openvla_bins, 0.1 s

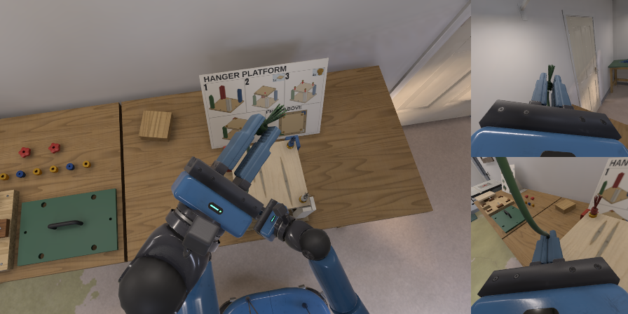R 20 133 864, -79 -36 50, 54 -79 28, 5. L 32 -33 375, 56 -82 11, 78 57 26, 15. Base. Camera 1940, -1 -33 -94

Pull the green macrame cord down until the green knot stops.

129 130 130 128 128 128 0 128 129 130 128 129 128 30 128 128 128
